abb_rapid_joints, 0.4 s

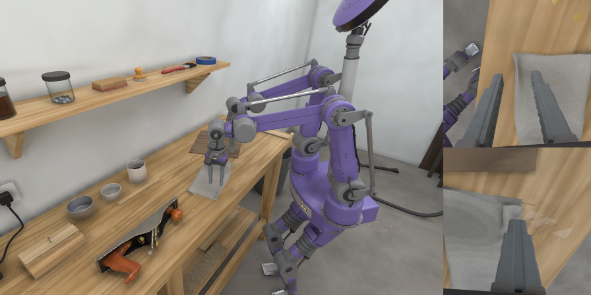R joints 2 -8 102 0 82 -65, 342 -186 89, 0 0 -100, -90 44 0, 0. L joints -13 14 96 -2 82 -103, 465 62 95, 0 0 -100, 90 -44 0, 34. Torso joints 275. Camera 602 847 735, -17 -84 -51, -98 18 3
T_ROB_R: MoveAbsJ [1.6,-7.9,101.5,0.3,81.8,-65.4], vmax, fine, tool0;
T_ROB_R: g_MoveTo 0.0;
T_ROB_L: MoveAbsJ [-13.3,13.8,96.0,-1.8,82.0,-102.8], vmax, fine, tool0;
T_ROB_L: g_MoveTo 34.4;
Set_torso [274.7];

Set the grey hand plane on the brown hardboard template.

T_ROB_R: MoveAbsJ [1.6,-8.1,100.4,0.3,81.8,-65.5], vmax, fine, tool0;
